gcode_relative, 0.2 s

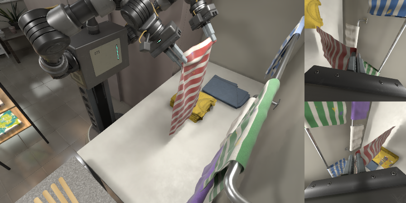R 640 -68 1353, 66 33 -67, -60 -30 -74, 10. L 648 170 1354, 73 -15 -67, 65 -14 75, 2. Base. Camera 852 -518 1649, -41 56 -72, 78 62 4

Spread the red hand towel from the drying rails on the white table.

T1 G91 G1 X0.0 Y0.0 Z0.0 A0.0 B0.0 C0.0 S5.8
T2 G91 G1 X0.0 Y0.0 Z0.0 A0.0 B0.0 C0.0 S0.0
